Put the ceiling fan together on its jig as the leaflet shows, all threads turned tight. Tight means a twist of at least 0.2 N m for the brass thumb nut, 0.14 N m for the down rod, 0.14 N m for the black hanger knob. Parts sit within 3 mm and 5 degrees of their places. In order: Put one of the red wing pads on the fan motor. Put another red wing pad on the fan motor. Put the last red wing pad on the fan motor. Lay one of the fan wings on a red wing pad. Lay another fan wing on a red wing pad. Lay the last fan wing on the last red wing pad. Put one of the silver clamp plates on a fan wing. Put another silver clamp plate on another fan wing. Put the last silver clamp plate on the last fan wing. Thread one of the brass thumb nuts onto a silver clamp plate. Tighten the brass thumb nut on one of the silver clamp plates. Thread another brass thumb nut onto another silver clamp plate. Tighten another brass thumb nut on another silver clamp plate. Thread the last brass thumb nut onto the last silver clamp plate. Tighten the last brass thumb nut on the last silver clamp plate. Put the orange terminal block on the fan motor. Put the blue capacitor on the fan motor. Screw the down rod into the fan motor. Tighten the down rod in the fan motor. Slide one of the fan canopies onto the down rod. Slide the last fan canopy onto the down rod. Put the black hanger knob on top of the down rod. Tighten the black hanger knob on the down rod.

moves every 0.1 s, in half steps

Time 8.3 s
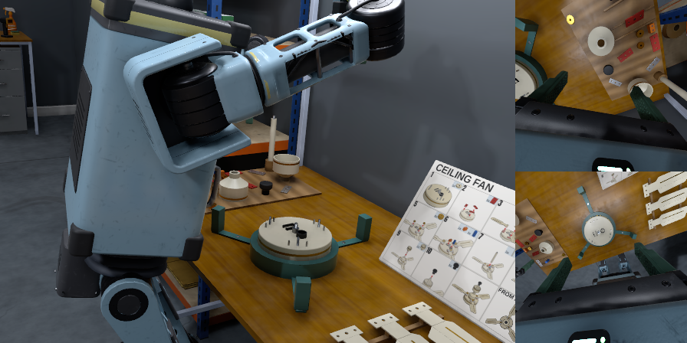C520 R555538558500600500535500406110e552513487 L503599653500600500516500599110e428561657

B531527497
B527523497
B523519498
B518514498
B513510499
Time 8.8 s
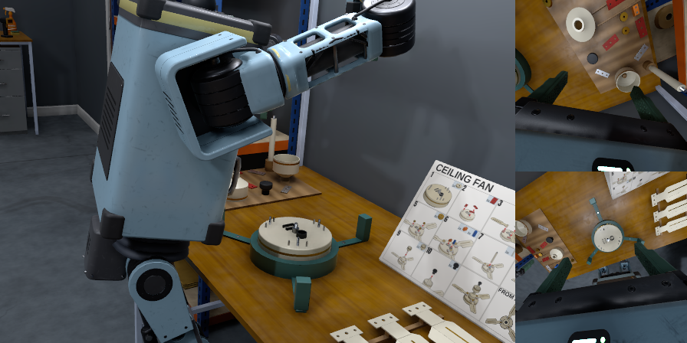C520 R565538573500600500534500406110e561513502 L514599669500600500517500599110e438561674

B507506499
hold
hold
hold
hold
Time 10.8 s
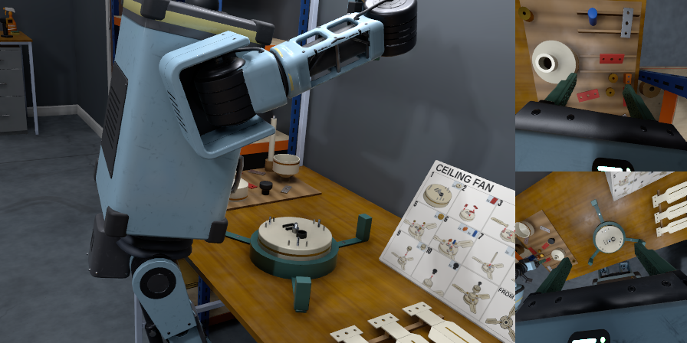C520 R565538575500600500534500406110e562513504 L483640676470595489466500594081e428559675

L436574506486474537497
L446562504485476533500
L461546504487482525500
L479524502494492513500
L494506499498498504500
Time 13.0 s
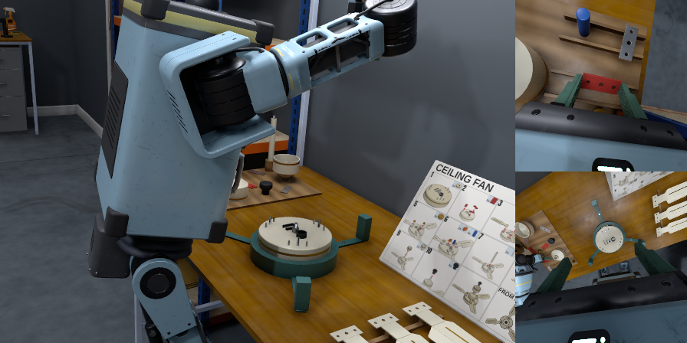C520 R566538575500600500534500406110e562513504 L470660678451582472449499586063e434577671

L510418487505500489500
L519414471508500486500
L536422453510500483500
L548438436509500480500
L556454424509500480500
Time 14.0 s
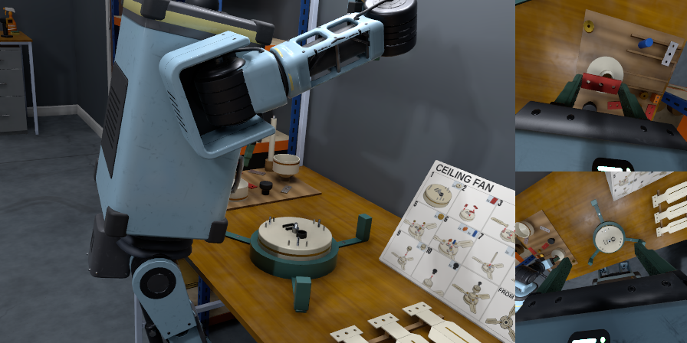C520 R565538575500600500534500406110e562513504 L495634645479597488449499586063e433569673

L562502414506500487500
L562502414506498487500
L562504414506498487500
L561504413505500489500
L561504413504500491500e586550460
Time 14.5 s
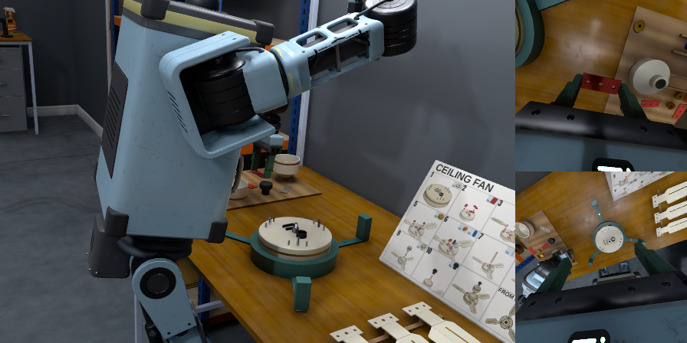C520 R565538575500600500534500406110e562513504 L512635621490599494449500586063e452589665

L561502413504500491500e595524468
L561502413504500491500e600510468
L559504412503500493500e598504463
L561504411502500495500e594510448
L560504411502500495500e589508443
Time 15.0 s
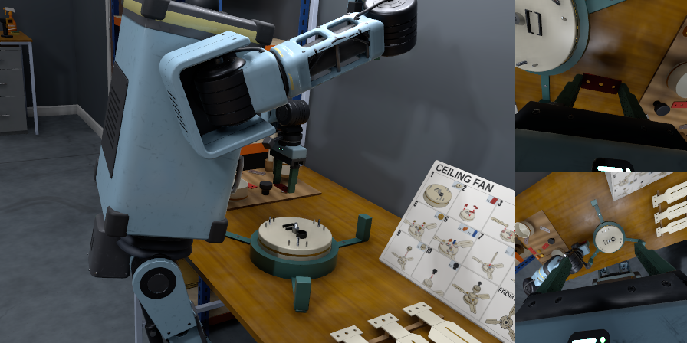C520 R565538575500600500534500406110e562513504 L529636598496600498449500586063e479594654

L560506411e588500441
L559506412502500496500e580502435
L559508412500500496500e570508426
L555512415
L546514431
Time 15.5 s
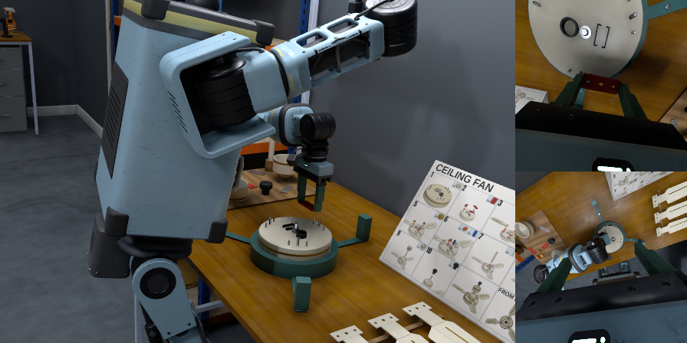C520 R566538575500600500534500406110e562514504 L545639574499600500449500586063e500595635

L533516451501500498500
L518512475
hold
hold
hold
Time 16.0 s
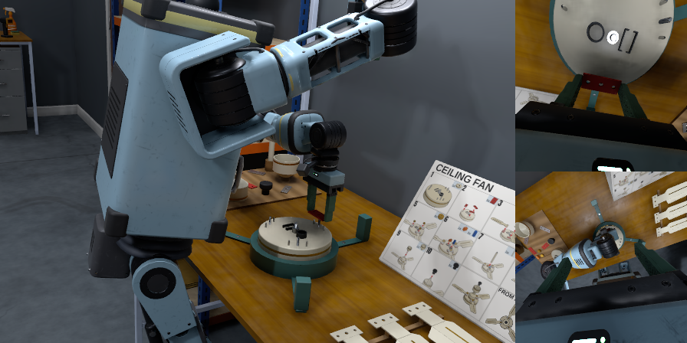C520 R565538575500600500534500406110e562513504 L550641567500600500449500586063e504596628

L501506503
L503510503503502499500
L503512503
L502514501
L500518500
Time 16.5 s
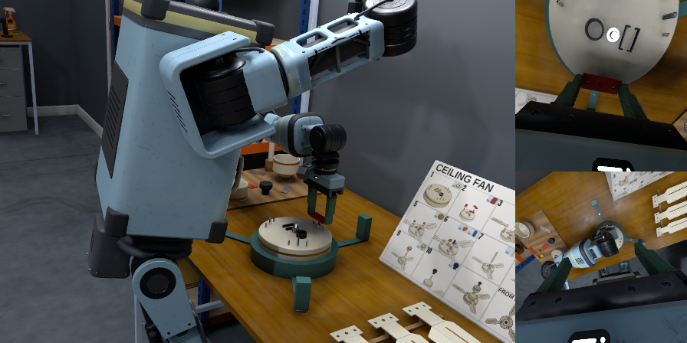C520 R566538575500600500534500406110e562513504 L550644568500600501450499586063e503597628

L500520500
L500524500
L500524500
L500516500
hold
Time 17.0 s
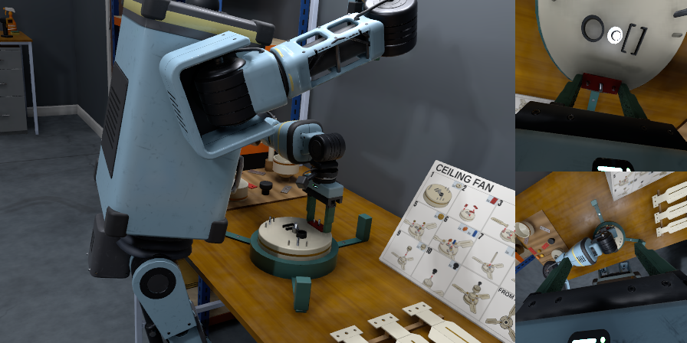C520 R566538575500600500534500406110e562513504 L550649568500600501450499586063e502598627

hold
L500500500501500498510
hold
hold
hold
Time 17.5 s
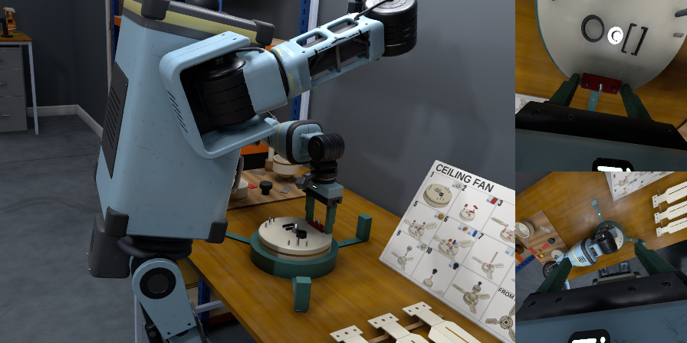C520 R566538575500600500534500406110e562513504 L550649568501600502450499586073e502599627

L500496500
L499472502
L497448507500500500497
L485440533
L472446562499500502496e484468565
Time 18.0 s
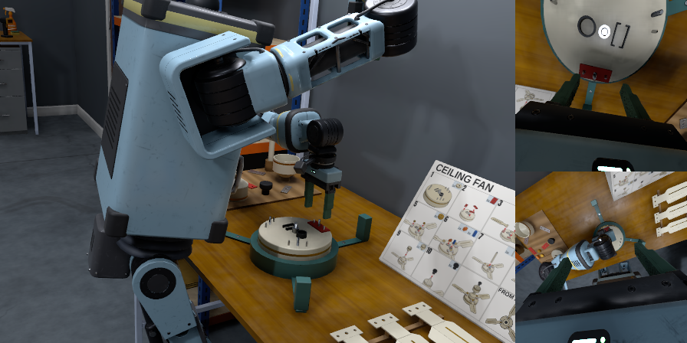C520 R566538574500600500534500406110e562513504 L548639572501600502450499586067e502596631

L462464584e465466583
L458486593500498500500e446476581
L456502594e433486575
L456506594501498503496e428484573
L456512594
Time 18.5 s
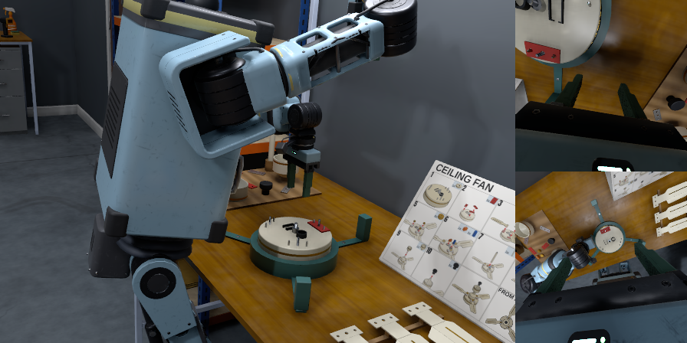C520 R566538575500600500534500406110e562514504 L536636597501600501448499586063e487590652

L458514593
L458518593
L458518593500498500495
L458518593
L457518590
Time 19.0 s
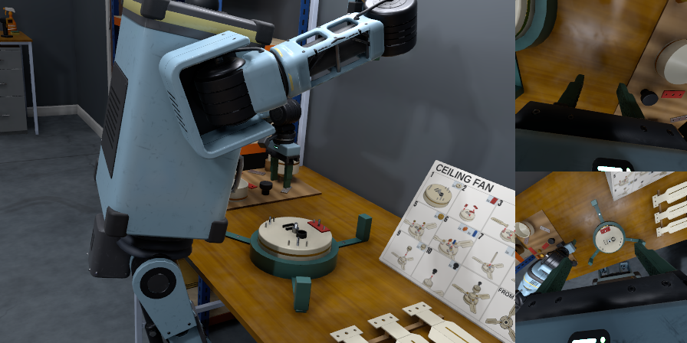C520 R565538575500600500534500406110e562513504 L525641623500600501447499585058e464582667

L457520590
L458520593500500500496
L458520593500498500500e435452523
L458520593
L458520593
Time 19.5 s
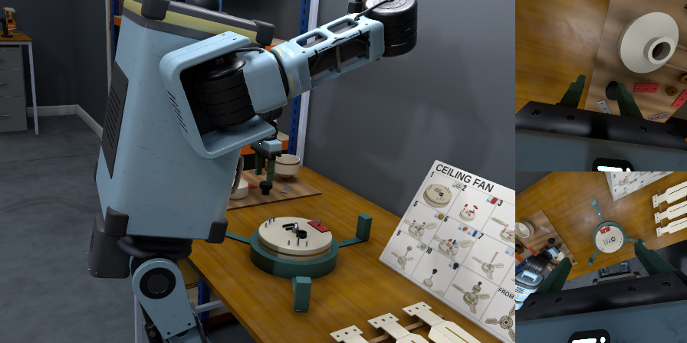C520 R566538575500600500534500406110e562514504 L513646649501600501447500584054e445571674

L458518593500500500496
L458520593
L458520593499498502500
L459520591
L458520593500498500495
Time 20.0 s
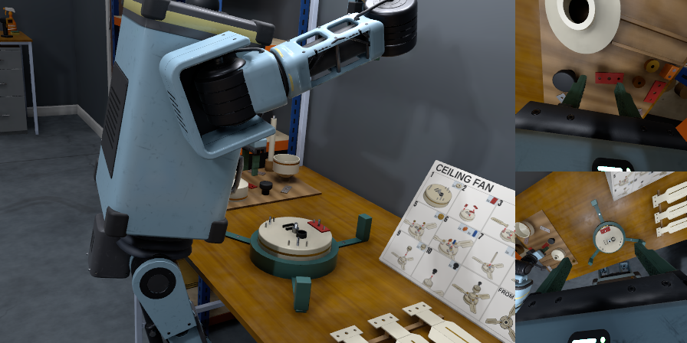C520 R566538575500600500534500406110e562513504 L501652674500600500446500584045e433562675

L458520593
L458520593
L459518591
L461518588500498500497
L467516575
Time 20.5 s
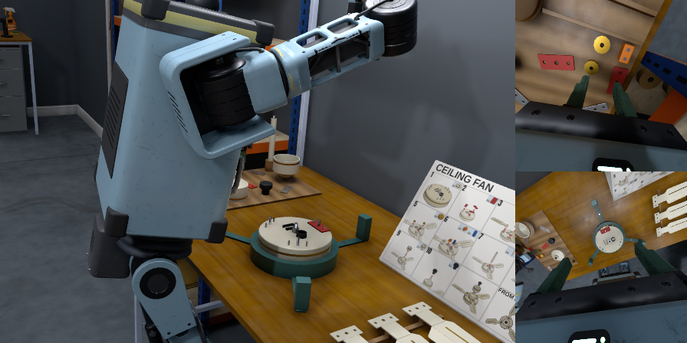C520 R565538575500600500534500406110e562513504 L490656699500600500444500583042e430559675

L476512555
L486506527
hold
L500500500
hold
L500502500
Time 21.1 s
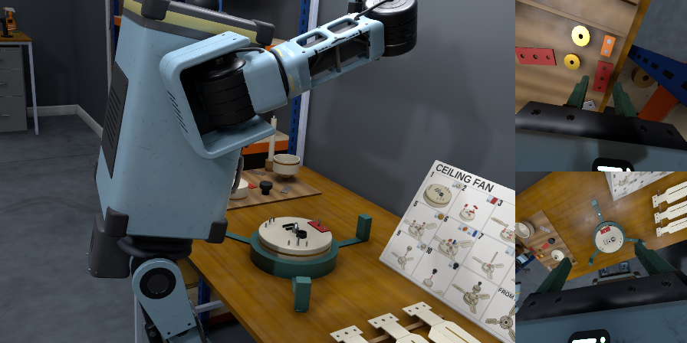C520 R566538575500600500534500406110e562513504 L487658704500600500445500583042e430559675

L500514500
L499526502
L501532503499500502500
L501528503
L500516500
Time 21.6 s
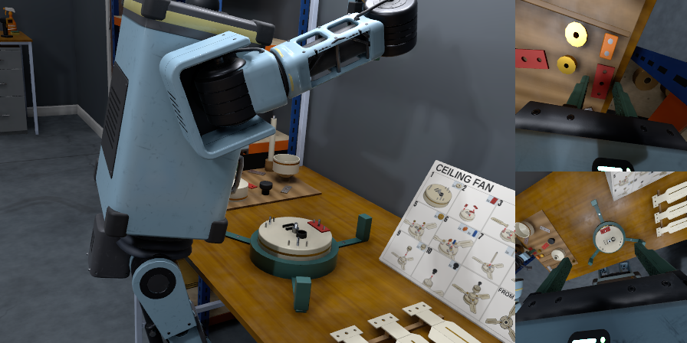C520 R566538575500600500534500406110e562513504 L487664704500600500445500583042e433564675

hold
hold
L500500500500500500472
hold
hold
hold
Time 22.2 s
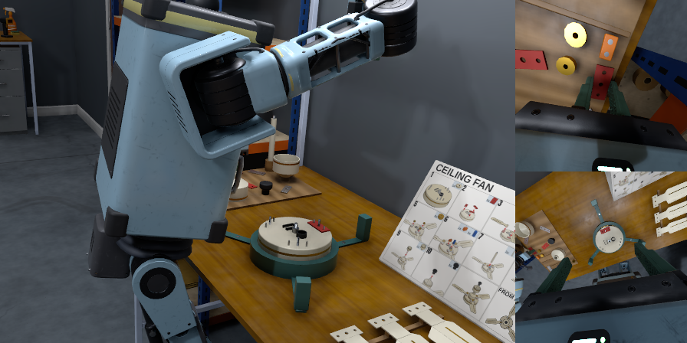C520 R566538575500600500534500406110e562513504 L487664704500600500445500583027e433564674

hold
hold
L502474496
L508448486500502500500
L527442459500506500500
L544454430500508500500
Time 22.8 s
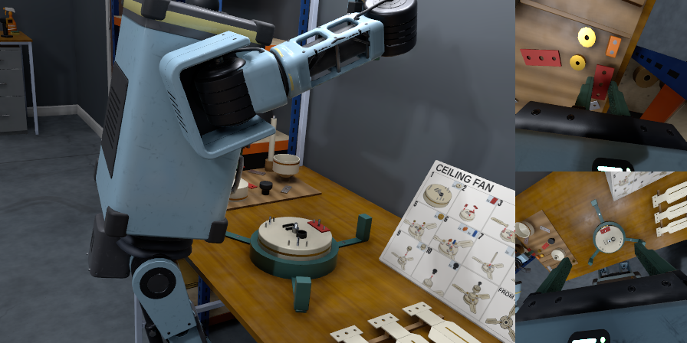C520 R565538575500600500534500406110e562513504 L490656700500600500446500584026e430559675

L553466416500510500500
L554476414500510500500
L554482413500510500500e525512502
L554484413498510499500
L553484416498508499500
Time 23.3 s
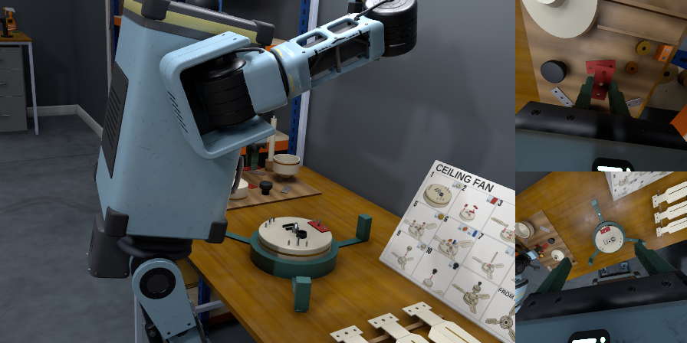C520 R566538575500600500534500406110e562514504 L505649677500600500454500589026e435561676

L548488421500508500500
L545490428500508500500
L540492435500506500500
L544492426498506499500
L547490414498508499500
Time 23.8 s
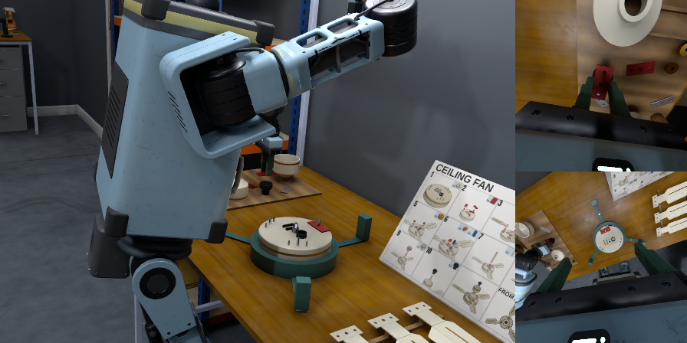C520 R565538575500600500534500406110e562513504 L517646657500600500460500592026e446570674

L548488407500510500500
L544488406500510500500
L541488404500510500500e564530478
L534490404500510500500
L531488402500510500500
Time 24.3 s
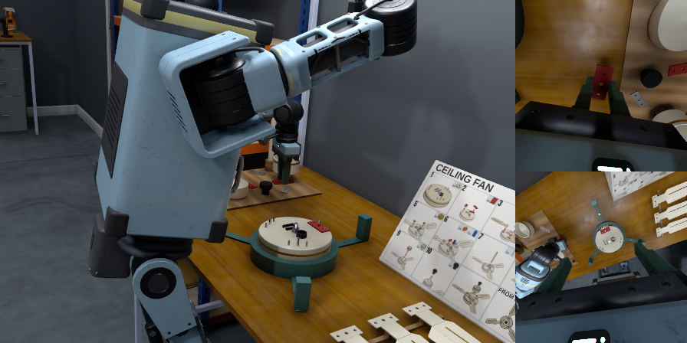C520 R565538575500600500534500406110e562513504 L529643631500600500469500595026e463579669

L528490399500510500500
L525486400500508500500
L519488399498508499500
L513488396498510499500
L509488397500510500500e567520449
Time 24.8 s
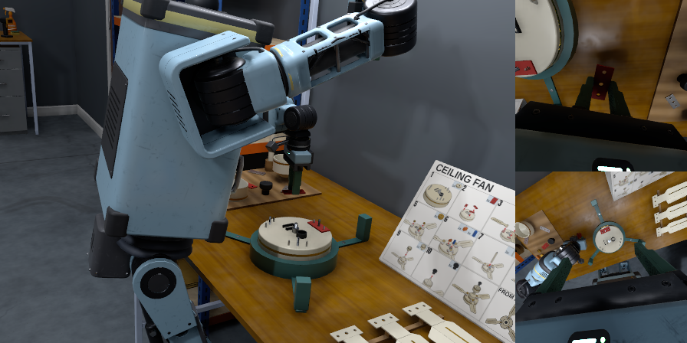C520 R566538575500600500534500406110e562513504 L535640603500600500478500598026e481588657

L507488400500510500500
L504488408500510500500
L499490419498508499500
L497492424498506499500
L495492417500508500500
